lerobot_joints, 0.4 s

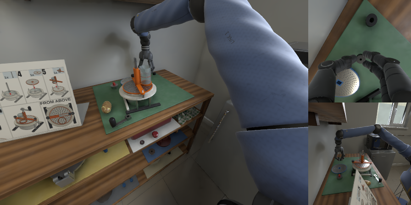R joints 124 7 -138 61 -69 49 -96, 981 -119 56, 1 0 -100, -58 -82 -1, 14, tips 0 -18 175, 15 17 176, -15 19 177. Torso joints 397. Base. Camera 143 -18 386, 78 -16 -61, -20 -98 0
{"j1.pos": 124.0, "j2.pos": 7.1, "j3.pos": -137.7, "j4.pos": 60.8, "j5.pos": -68.9, "j6.pos": 49.0, "j7.pos": -96.0, "grip.pos": 9, "thumb_x.pos": 0.0, "thumb_y.pos": -18.5, "thumb_z.pos": 174.5, "index_x.pos": 15.2, "index_y.pos": 17.4, "index_z.pos": 176.1, "middle_x.pos": -15.2, "middle_y.pos": 19.1, "middle_z.pos": 176.9, "t1.pos": 396.9, "forward.pos": 0.0, "left.pos": 0.0, "turn_left.pos": 0.0}

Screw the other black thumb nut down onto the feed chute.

{"j1.pos": 132.5, "j2.pos": 18.2, "j3.pos": -135.0, "j4.pos": 82.7, "j5.pos": -65.9, "j6.pos": 42.8, "j7.pos": -103.4, "grip.pos": 0, "thumb_x.pos": 0.0, "thumb_y.pos": -0.1, "thumb_z.pos": 166.4, "index_x.pos": 15.2, "index_y.pos": 4.2, "index_z.pos": 171.7, "middle_x.pos": -15.2, "middle_y.pos": 3.1, "middle_z.pos": 171.0, "t1.pos": 396.9, "forward.pos": 0.1, "left.pos": 0.0, "turn_left.pos": 0.1}
